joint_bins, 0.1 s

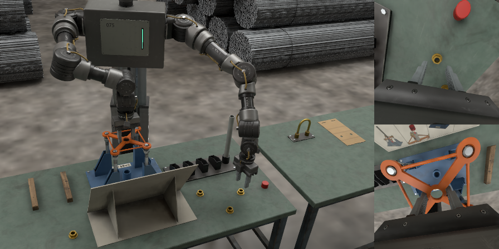R joints 86 -5 -109 96 -72 -5 170, 419 22 228, -1 0 -100, 35 -94 0, 45. L joints 68 48 -116 56 -46 10 48, 498 545 69, 0 0 -100, 84 54 0, 46. Torso joints 917. Base. Camera 1850 148 1230, -84 8 -54, 5 100 7

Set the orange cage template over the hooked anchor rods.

126 128 127 126 129 127 126 82 128 128 128 128 128 128 128 106 128 128 128 128
